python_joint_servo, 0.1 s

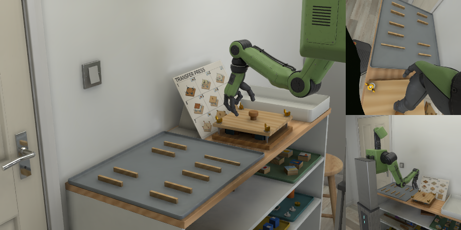R joints 23 -3 91 -109 -68, 489 -170 165, -16 -53 -84, 33 77 -55, 45, tips 15 8 124, 21 96 125, 6 40 64, -12 92 122. Torso joints 910. Base. Camera -665 1392 766, 67 -67 -31, -72 -70 -2
arm.servo_j([0.393, -0.045, 1.587, -1.906, -1.183])
arm.gripper.move(0.045)
arm.move_thumb(0.015, 0.008, 0.124)
arm.move_index(0.021, 0.096, 0.125)
arm.move_middle(0.006, 0.040, 0.064)
arm.move_ring(-0.012, 0.092, 0.122)
torso.move(0.910)
base.move(0.000, 0.000, 0.000)

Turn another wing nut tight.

arm.servo_j([0.304, -0.042, 1.719, -1.928, -1.538])
arm.move_index(0.021, 0.097, 0.125)
arm.move_middle(0.005, 0.040, 0.064)
arm.move_ring(-0.013, 0.092, 0.122)
